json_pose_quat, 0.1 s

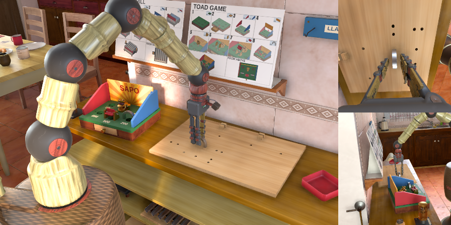R 538 -333 56, 0 1 -100, -95 33 0, 38. Base. Camera -697 -598 829, 85 27 -46, 27 -96 -6
{"arm": {"position": [0.538, -0.333, 0.056], "rotation": [0.002, -0.580, 0.815, 0.002], "gripper": 0.038}, "base": [0.000, 0.000, 0.000]}

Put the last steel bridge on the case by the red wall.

{"arm": {"position": [0.537, -0.333, 0.056], "rotation": [0.003, -0.580, 0.815, 0.002], "gripper": 0.000}}
